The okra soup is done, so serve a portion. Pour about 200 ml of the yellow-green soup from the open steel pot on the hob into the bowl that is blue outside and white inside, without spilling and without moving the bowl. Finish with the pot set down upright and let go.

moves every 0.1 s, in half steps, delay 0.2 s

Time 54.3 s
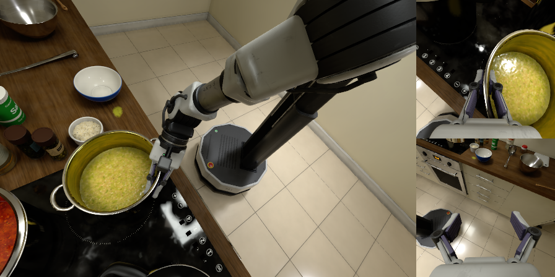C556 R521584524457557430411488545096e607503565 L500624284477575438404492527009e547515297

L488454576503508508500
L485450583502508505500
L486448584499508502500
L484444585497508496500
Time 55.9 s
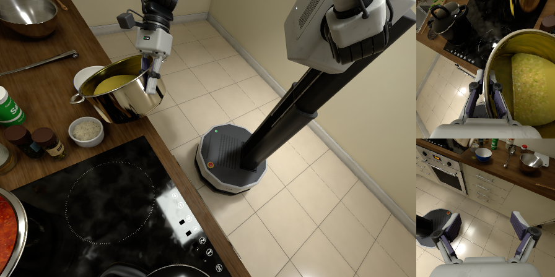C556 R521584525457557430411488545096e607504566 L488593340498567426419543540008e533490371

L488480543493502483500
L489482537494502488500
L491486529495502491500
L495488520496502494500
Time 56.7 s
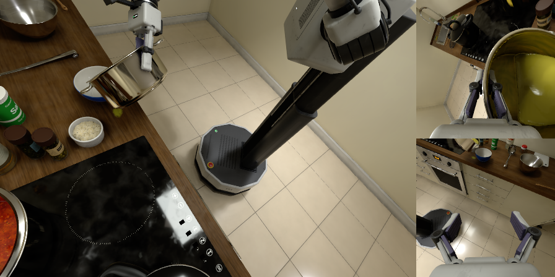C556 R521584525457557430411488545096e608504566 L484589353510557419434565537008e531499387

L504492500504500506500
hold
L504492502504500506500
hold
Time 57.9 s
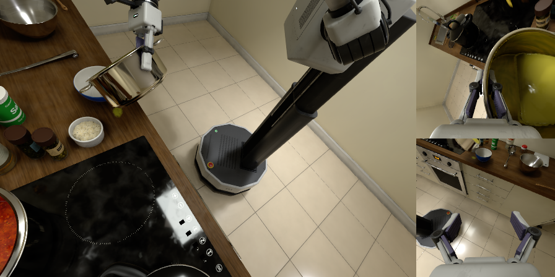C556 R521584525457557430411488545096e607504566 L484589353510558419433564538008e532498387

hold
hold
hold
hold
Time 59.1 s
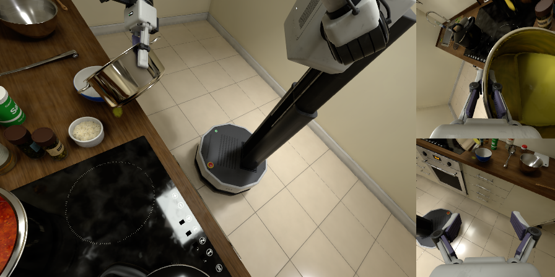C556 R521584525457557430411488545096e607504566 L482588354513553416436569534007e530502388

L494490504496500498500
L494490504498498499500
L495490502496498498500
L494490504496500498500
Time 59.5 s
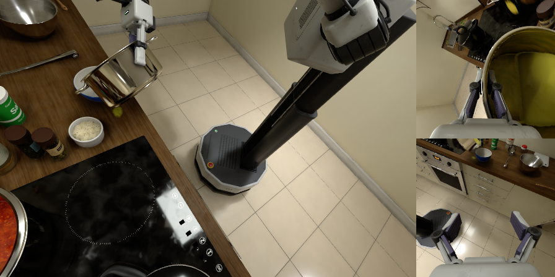C556 R521584525457557430411488545096e608504566 L480588355516549414438573530007e528506388

L496490505496500498500
L496488505498500499500
L496488505499502497500
L496490503497502496500
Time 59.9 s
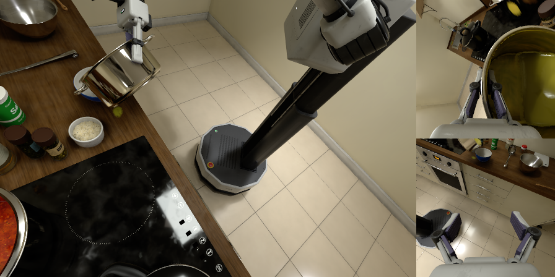C556 R521584525457557430411488545096e608504566 L478587356519545413441576527007e527510389

L496490503497500496500
L495490502497500496500
L494490504499502497500
L496492503497502496500
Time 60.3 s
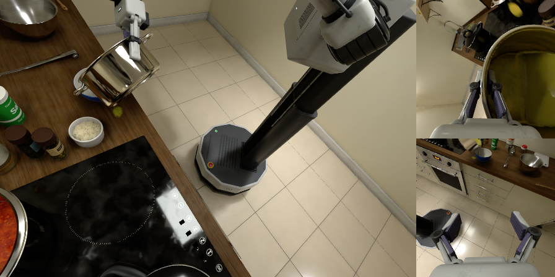C556 R521584525457557430411488545096e608504566 L476586357521542412446580525006e525514389

L496490503497500496500
L496490503497500496500
L496490503500500496500
L496492503498502495500
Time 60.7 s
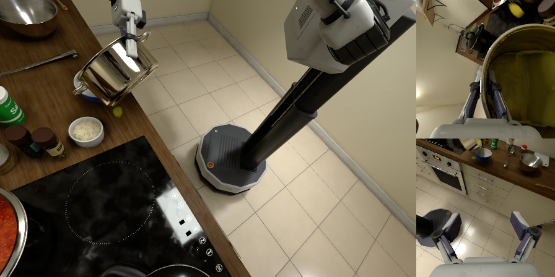C556 R521584525457557430411488545096e608504566 L475586357522539411450583523006e525516389

L496490503497500496500
L496492503497500496500
L496492503497500496500
L496492503497502496500
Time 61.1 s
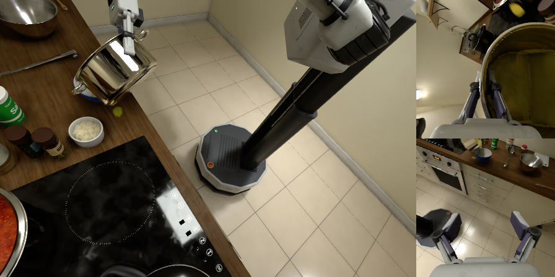C556 R521584525457557430411488545096e608504566 L473585358524536410454586522006e524520390

hold
hold
L505492498501500503500
hold
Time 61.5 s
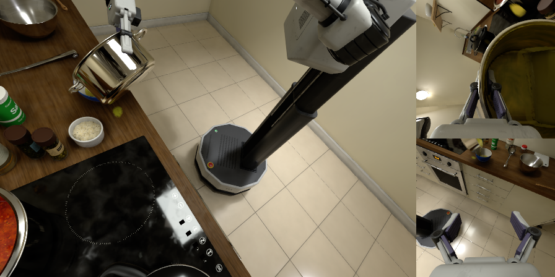C556 R521584525457557430411488545096e608504566 L472585359525533409458588520005e523523390

hold
hold
L503494499499500502500
L505494498
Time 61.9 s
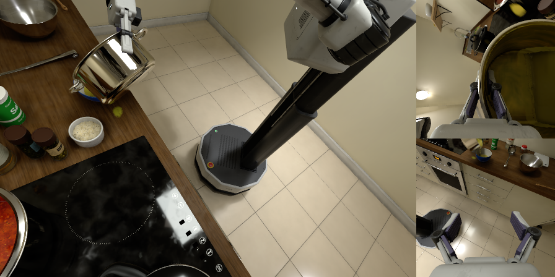C556 R521584525457557430411488545096e608504566 L472585359525533409458588520005e523523390

hold
hold
hold
hold
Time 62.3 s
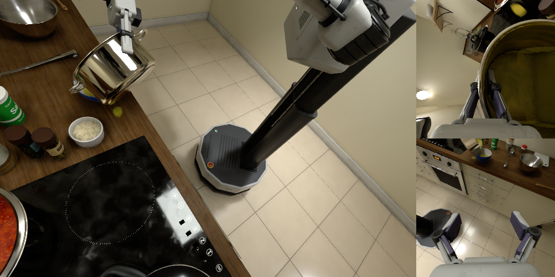C556 R521584525457557430411488545096e608504566 L472585359525532409458589520005e523523390

hold
hold
hold
hold
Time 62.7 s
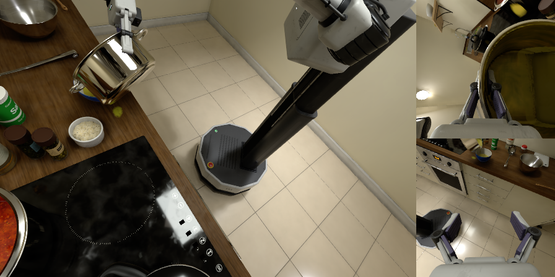C556 R521584525457557430411488545096e608504566 L472585359525532409458588520005e523523390

hold
hold
hold
L503492499500500500500
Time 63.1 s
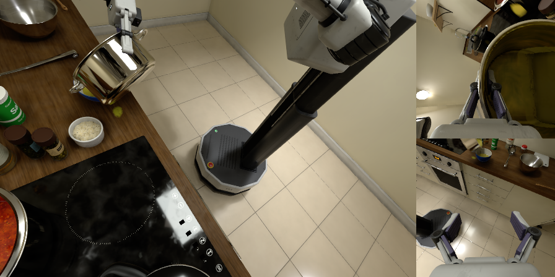C556 R521584525457557430411488545096e608504566 L472585359525532409458589520005e523523390

L503492499501502498500
L503492499499502497500
L504492500499502497500
L504492500499502497500
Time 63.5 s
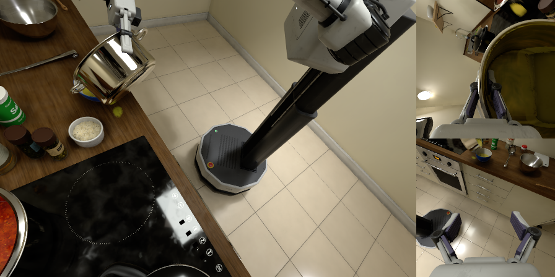C556 R521584525457557430411488545096e608504566 L472585359525532409460589520005e523523390

L503492499499504497500
L503492499498504499500
L504494500498502499500
hold
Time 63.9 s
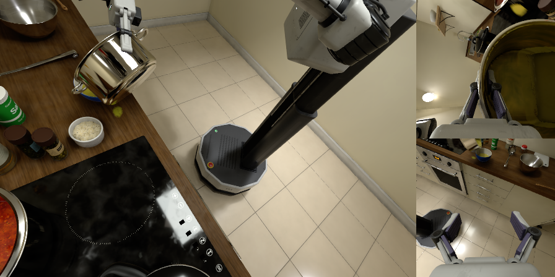C556 R521584525457557430411488545096e608504566 L472584359524529408463591519005e523524390

hold
hold
hold
hold
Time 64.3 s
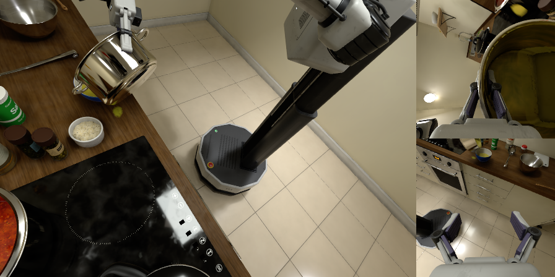C556 R521584525457557430411488545096e608504566 L472584359524529407464591519005e523524391

hold
hold
hold
hold
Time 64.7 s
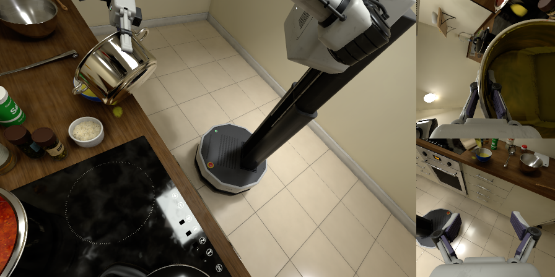C556 R521584525457557430411488545096e608504566 L472584359524529407464591519005e523524391

hold
L510496494504500506500
L518498491507500514500
L526498488508496520500
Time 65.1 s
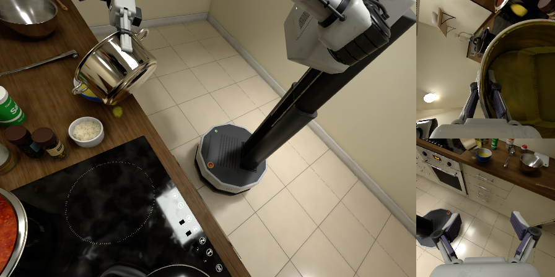C556 R521584525457557430411488545096e608504566 L472585359524529407464591519005e523524391

L528500487508496520500
L527502486508496520500
L524502487508498520500
L524502487510498520500
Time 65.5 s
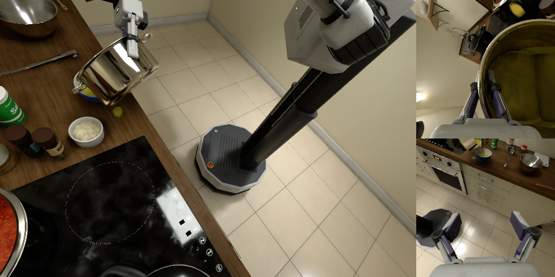C556 R521584525457557430411488545096e608504566 L477586356521537409451584523005e525515390

L526504488512498521500
L526504488512498521500
L525504490511498523500
L525504490511498523500
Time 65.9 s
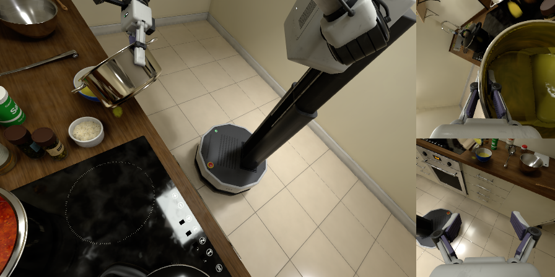C556 R521584525457557430411488545096e607504566 L481588354517545412442576528005e527509389

L523504489513498524500
L522502491511498523500
L520500492510498520500
L512498494507498514500
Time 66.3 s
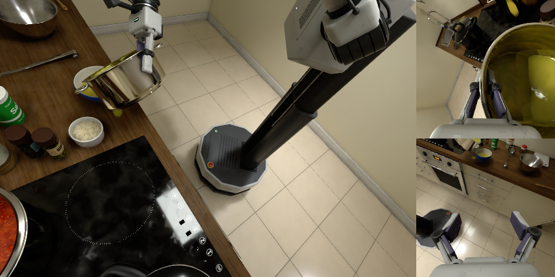C556 R521584525457557430411488545096e607504566 L485591352510553416432565533006e530502388

hold
L502494501502500505500
L502492501504500506500
hold
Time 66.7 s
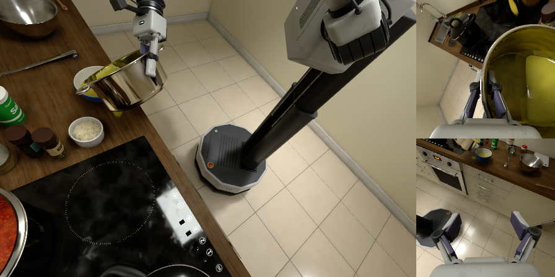C556 R521584525457557430411488545096e607504566 L487591351508556417428560533006e531499387

L503492499504500506500
hold
L503494499
hold
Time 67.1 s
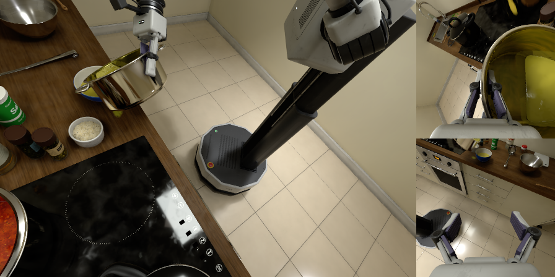C556 R521584525457557430411488545096e607504566 L487591351508557418427559534006e532498387

hold
hold
hold
hold
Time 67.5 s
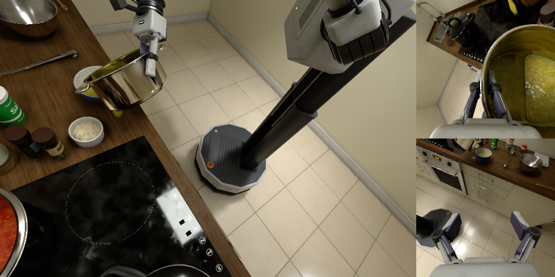C556 R521584525457557430411488545096e607504566 L487591351508557418427559534006e532498387

hold
L503488499504500506500
L504484497506498507500
L507490486507498512500
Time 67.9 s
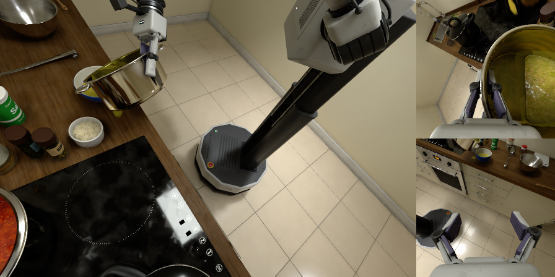C556 R521584525457557430411488545096e607504566 L487591351508557418427559534006e532498387

L511502472508498520500
L513512460510498525500
L513516453514498527500
L515520450518496528500
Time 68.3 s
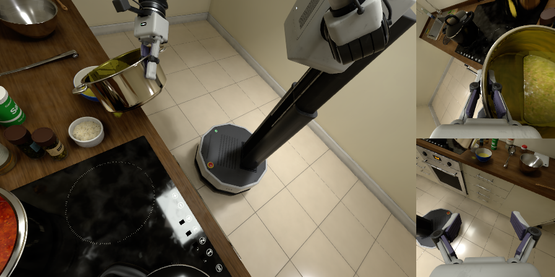C556 R521584525457557430411488545096e607504566 L488591347504560420422552536007e533495383

L515520450517496530500
L516522448516496532500
L516526443516494532500
L515528441517492530500
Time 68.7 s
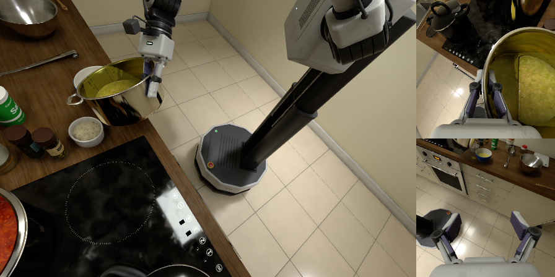C556 R521584525457557430411488545096e607504566 L490597336494567426414534538007e532492371

L515530436517492530500
L517530433516492532500
L517534428514492531500
L517536422513490528500
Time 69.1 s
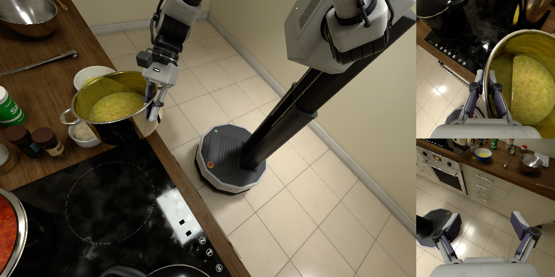C556 R521584525457557430411488545096e607504566 L492605323485572432408514536008e531493353

L517536417512490526500
L518534416511490523500
L519532414508490521500
L520528412504490515500
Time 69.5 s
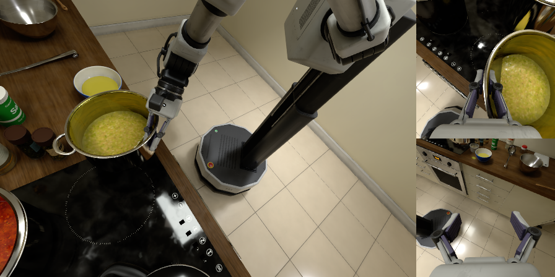C556 R521584525457557430411488545096e607504566 L495614307477574437405497531008e534500328

L521524415502490510500
L517524422501492507500
L516524434500494509500
L510530460
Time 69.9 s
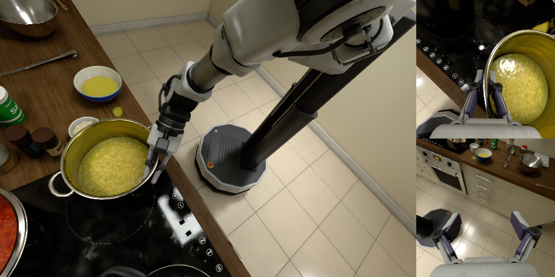C556 R521584525457557430411488545096e607504566 L498621289479575437403492524008e541510306

L505538485
L501540498
L498534499502504510500
L495524496503504512500
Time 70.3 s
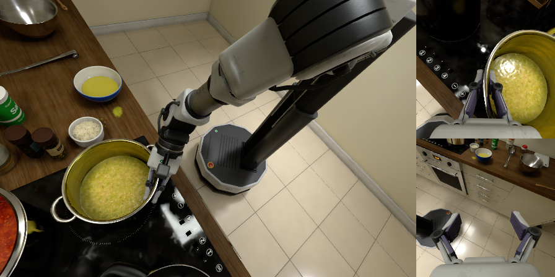C556 R521584525457557430411488545096e607503565 L499631281480574436403492522008e542518301

L497516492504502511500
L500506496
hold
hold
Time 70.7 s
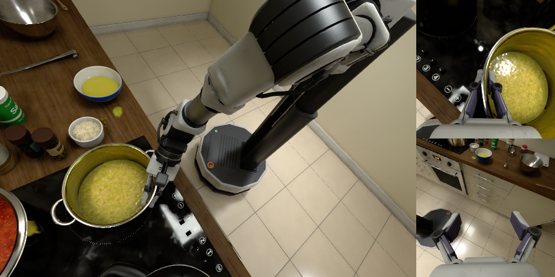C556 R521584525457557430411488545096e607504565 L498637279476574437404488524007e539523302

L502496501
hold
L501500498499502502540
L501500498499502502540
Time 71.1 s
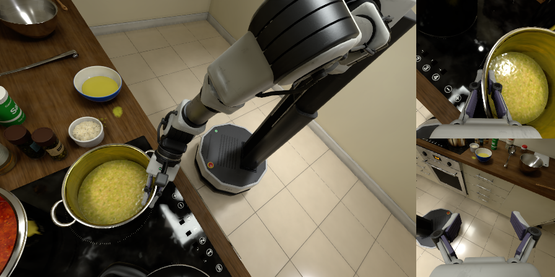C556 R521584525457557430411488545096e607503565 L498637280476574437403489523007e539523303

L501500498501500503540
L502500501501500503532
hold
hold
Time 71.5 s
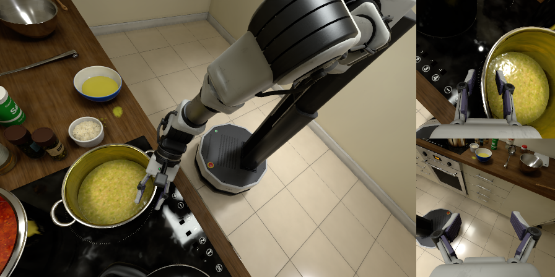C556 R521584525457557430411488545096e607503565 L498637279476574437404489524050e538524303

hold
L505486503
L508472506
L513452515
